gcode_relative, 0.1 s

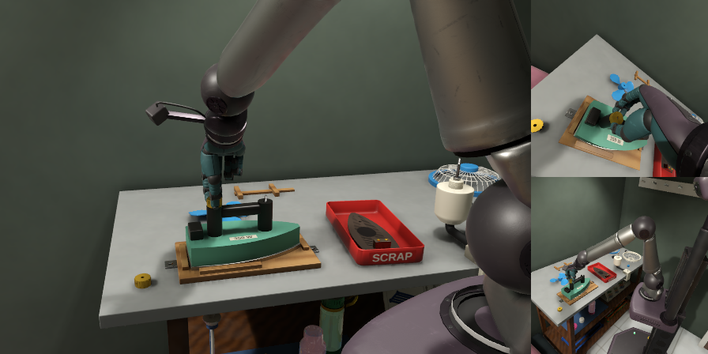R 553 95 127, -1 1 -100, 92 -39 -1, 17, tips 14 29 124, 24 61 126, 6 63 125, -10 43 56, -22 41 51. Base. Camera -133 435 426, 79 -52 -32, -54 -84 1

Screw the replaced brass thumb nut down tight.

G91 G1 X0.0 Y0.0 Z0.0 A0.2 B0.0 C-11.9 S2.5
